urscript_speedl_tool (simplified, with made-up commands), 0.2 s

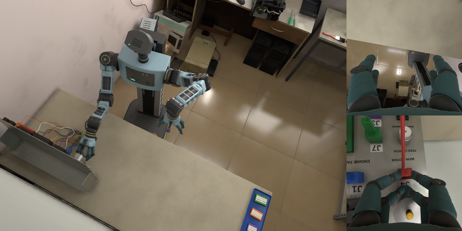R -403 1474 458, -27 50 -82, 93 -7 -35, 10, tips 19 -10 128, 19 16 130, -19 5 130, -19 -3 130. L 95 1267 588, 0 100 0, -96 0 27, 112, tips 19 66 131, 19 -66 131, -19 -66 131, -19 66 131. Base. Camera 1730, 8 89 46, 100 -8 0

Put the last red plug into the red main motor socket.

right: speedl(in_tool([0.000, 0.002, 0.010, -0.02, -0.01, -0.02]), a=5)
right: rq_move(255)
right: set_thumb([-0.002, -0.004, 0.005])
right: set_index([0.000, 0.000, 0.000])
right: set_middle([0.000, 0.000, 0.000])
right: set_ring([0.000, 0.000, 0.000])
left: speedl(in_tool([0.006, 0.000, 0.002, 0.00, 0.00, 0.00]), a=5)
left: rq_move(0)
left: set_thumb([0.000, 0.000, 0.000])
left: set_index([0.000, 0.000, 0.000])
left: set_middle([0.000, 0.000, 0.000])
left: set_ring([0.000, 0.000, 0.000])
set_base([0.002, 0.000, 0.00])
